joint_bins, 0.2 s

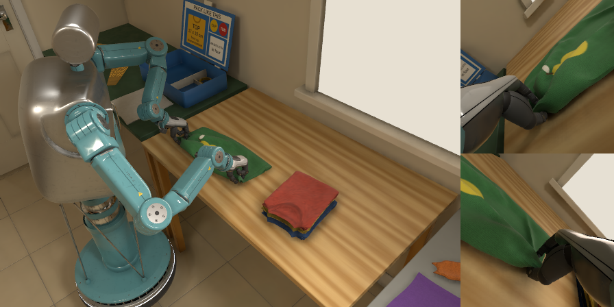R joints 33 47 -36 110 35 -60 24, 525 -241 15, 6 2 -100, 95 31 7, 8, tips 15 31 123, 16 64 124, 7 44 65. L joints 95 14 -122 125 41 -96 143, 388 78 15, 0 0 -100, -94 -35 0, 2, tips 16 -35 123, 16 -60 123, 7 -44 72. Torso joints 239. Base. Camera 196 -1210 989, 23 73 -64, 93 -35 -7

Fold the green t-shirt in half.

128 128 128 128 128 128 128 14 128 131 127 128 126 127 128 128 128 128 128 128 128 128 128 128 0 128 128 128 128 129 128 128 128 126 128 128 128 128
